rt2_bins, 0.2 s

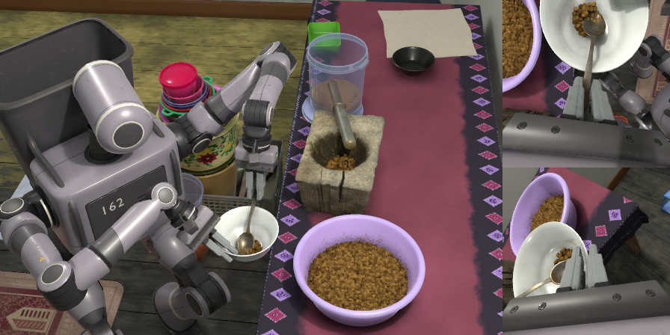R 436 100 167, 63 40 -66, 15 -90 -40, 11. L 352 241 213, 18 -22 -96, -78 -62 -1, 13. Camera 1407 -470 1492, -61 40 -68, 59 80 -5

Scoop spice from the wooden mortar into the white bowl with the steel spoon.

0 128 128 128 128 128 128 254 128 128 128 128 128 128 255
